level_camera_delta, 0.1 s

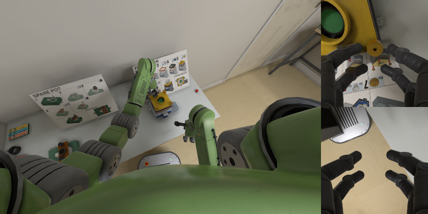R 156 675 171, 0 100 0, 16 0 99, 37, tips 18 -27 146, 18 26 147, -18 26 146, -18 -26 146. L -71 699 451, 0 100 0, -99 0 -13, 36, tips 18 26 146, 18 -26 146, -18 -18 144, -18 18 144. Base. Camera 859, 0 89 45, 100 0 0

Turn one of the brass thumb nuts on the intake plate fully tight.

R500500500500500500501t500499501i500500500m500499500r500501500 L500483500500500500501t501500501i500500501m500493503r500507503
